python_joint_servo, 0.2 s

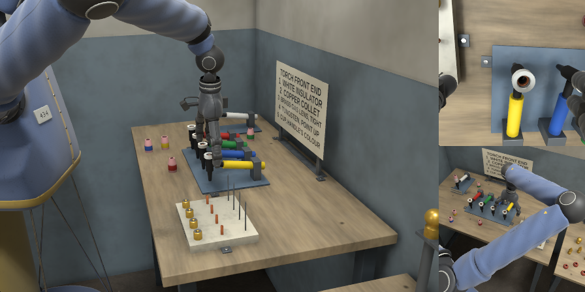R joints 127 30 -116 119 -63 27 72, 642 -61 141, -4 11 -99, -29 95 11, 132, tips 0 -76 180, 15 79 180, -15 79 180. Torso joints 538. Base. Camera 731 -1221 611, -5 93 -37, 100 4 -2
arm.servo_j([2.211, 0.522, -2.019, 2.072, -1.099, 0.466, 1.253])
arm.gripper.move(0.132)
arm.move_thumb(0.000, -0.076, 0.180)
arm.move_index(0.015, 0.079, 0.180)
arm.move_middle(-0.015, 0.079, 0.180)
torso.move(0.538)
base.move(0.000, 0.000, 0.000)

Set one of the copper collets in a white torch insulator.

arm.gripper.move(0.152)
arm.move_thumb(0.000, -0.092, 0.177)
arm.move_index(0.015, 0.089, 0.178)
arm.move_middle(-0.015, 0.089, 0.178)
